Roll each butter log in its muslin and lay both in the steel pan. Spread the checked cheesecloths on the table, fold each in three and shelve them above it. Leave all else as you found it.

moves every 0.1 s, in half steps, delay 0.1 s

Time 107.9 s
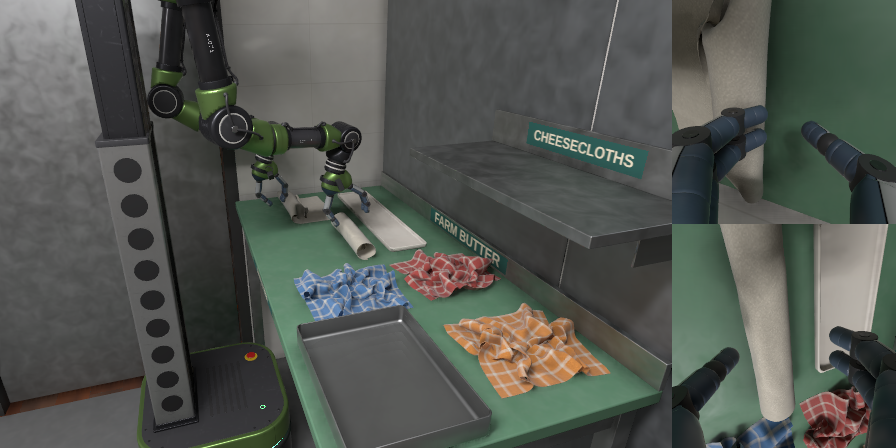C523 R509624567536593512589462527079t500451646i512547647m488548647e434548518 L446635631527596508409528470029t500524646i512477647m488478647e369546612

L520490506
L520490506m500499500
L522490507
L524492507
L524492507
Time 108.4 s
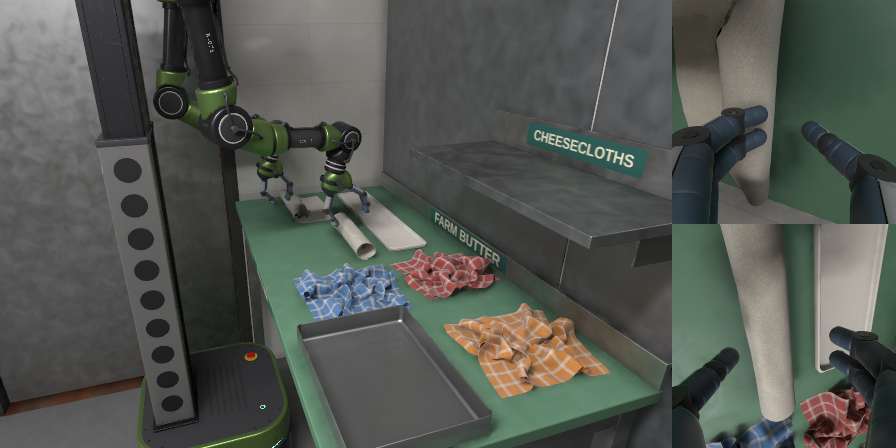C523 R509624566536593512589462527079t500451646i512547647m488548647e434548518 L450634632527596508409528470029t500524646i512478647m488477647e373547612

L524492507
L524494507
L525494509
L525496509
L526496508
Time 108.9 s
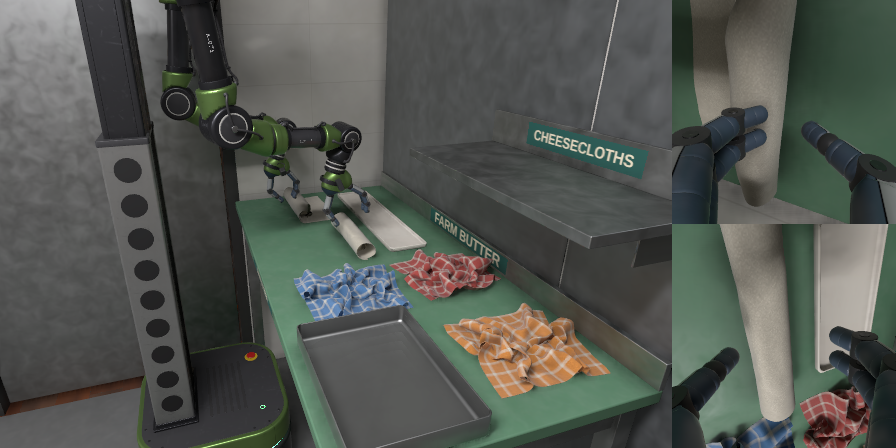C523 R509624567536593512589462527079t500451646i512547647m488548647e434548518 L456633634527596508409528470029t500524646i512478647m488477647e377548614

L526498508
L526498508
L526500508
L526502508
L524504507
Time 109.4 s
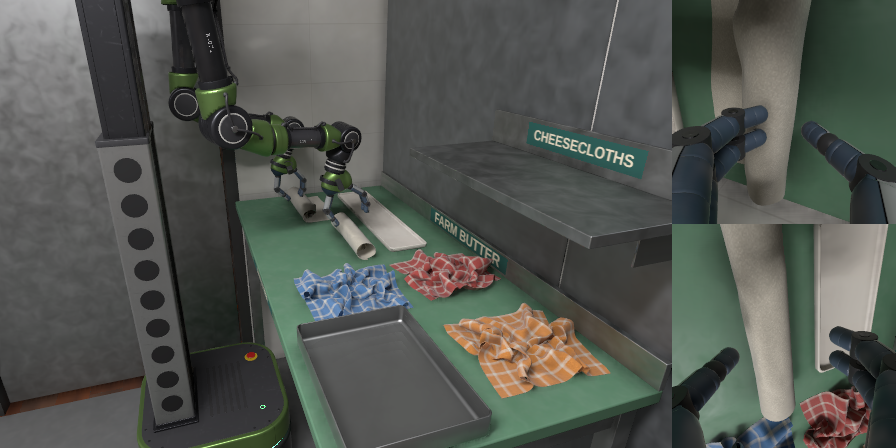C523 R509624566536593512589462527079t500451646i512547647m488548647e434548518 L462632636527596509409528470029t500524646i512478646m488477647e383548615

L524506507
L524506507
L524506507
L522502507
L522496507
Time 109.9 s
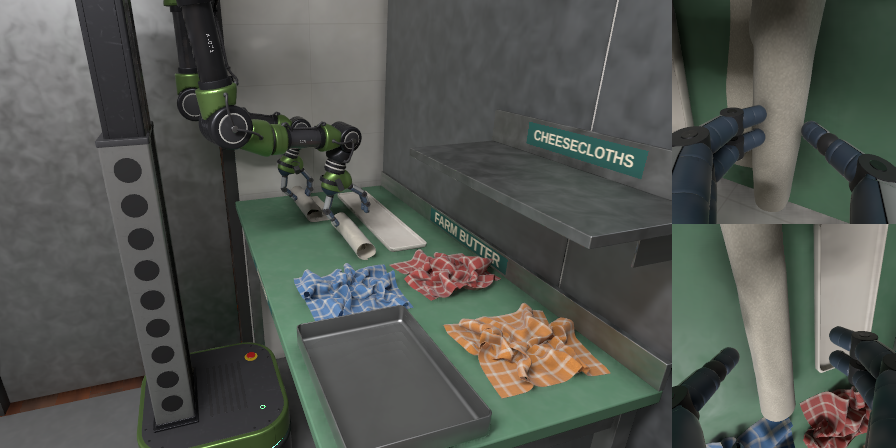C523 R509624566536593512589462527079t500451646i512547647m488548647e434548518 L468632638527596509409528470030t500524646i512476647m488476647e389549617

L522492507
L522488507
L524488507
L525488509
L525490509
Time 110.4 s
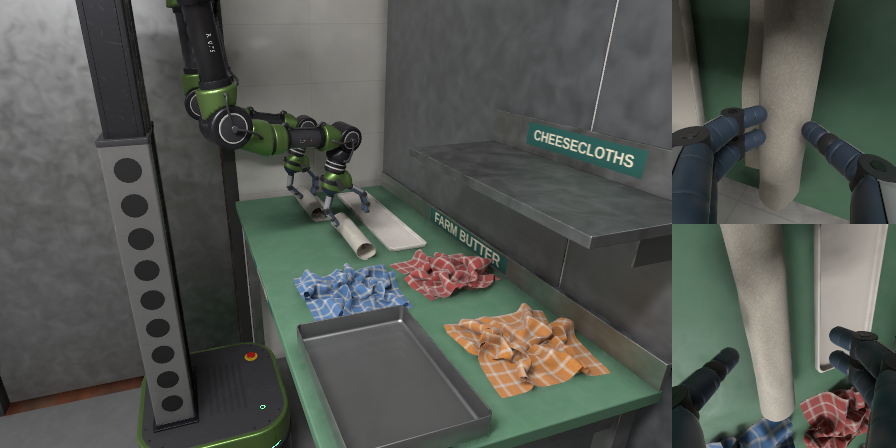C523 R509624566536593512589462527079t500451646i512547647m488548647e434548518 L473631640527596508409528470030t500524646i512477647m488477647e394549618

L526490508
L526492508
L526492508
L528494508
L526494508
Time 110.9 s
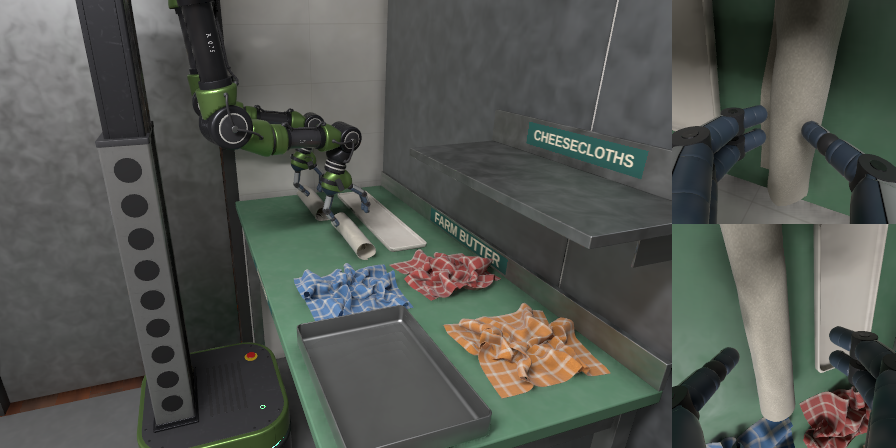C523 R509624567536593512589462527079t500451646i512547647m488548647e434548518 L479629642527596508409528470030t500524646i512477647m488477647e399549620

L528496508
L528498508
L529500510
L529502510
L526504508
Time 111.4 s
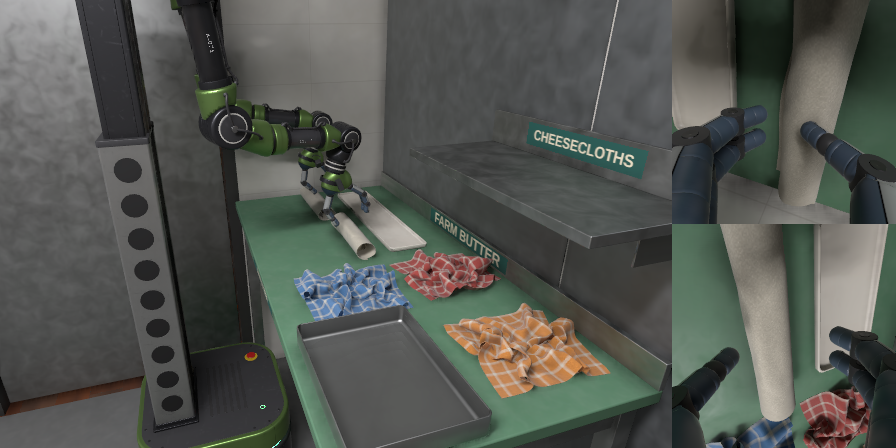C523 R509624566536593512589462527079t500451646i512547647m488548647e434548518 L485629644527596508409528470029t500523645i512477647m488477647e406548621

L526504508
L526506508t500502501
L526506508t500503501
L526508508t500504501
L526508508
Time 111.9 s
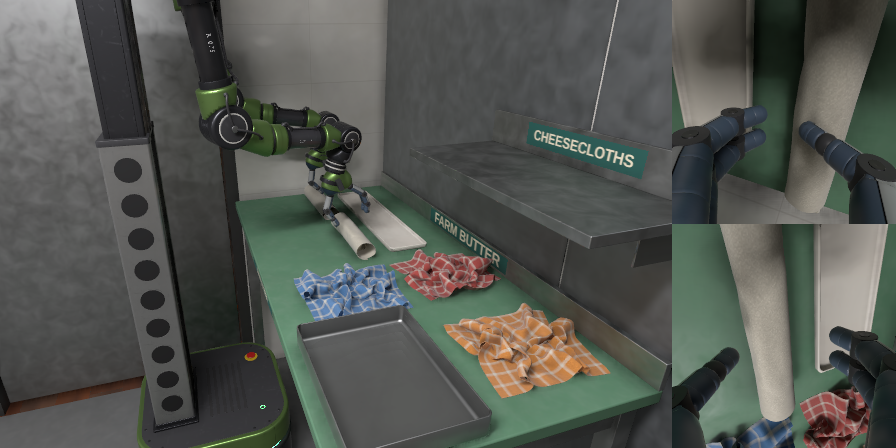C523 R509624566536593512589462527079t500451646i512547647m488548647e434548518 L491629646527596508409528470028t500522645i512477647m488477647e413547623

L525508509
L522510507t500505501
L515508505
hold
hold
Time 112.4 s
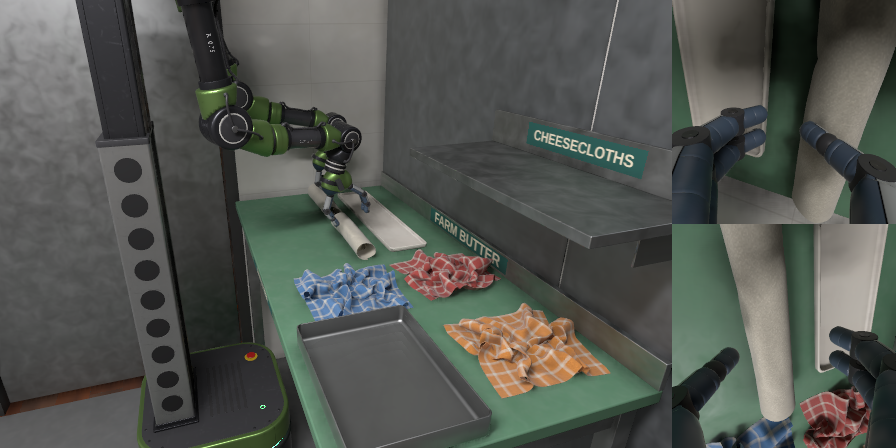C523 R509624566536593512589462527079t500451646i512547647m488548647e434548518 L497631648527596508409528470028t500523645i512477647m488477647e419545625

Lt500505501
hold
hold
Lt500503501
Lt500502501
hold
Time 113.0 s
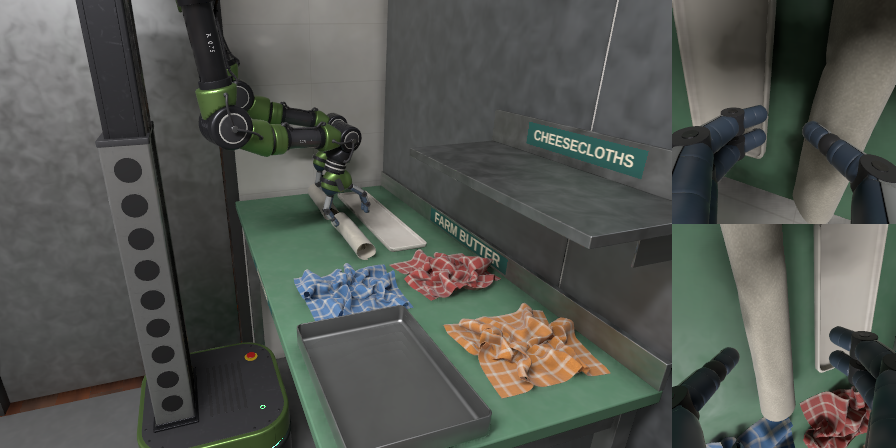C523 R509624566536593512589462527079t500451646i512547647m488548647e434548518 L497631648527596508409528470031t500525646i512477647m488477647e420545626

hold
hold
L498494498i500499500m500499500
L498488498t500505500i500497500m500497500
L498480498
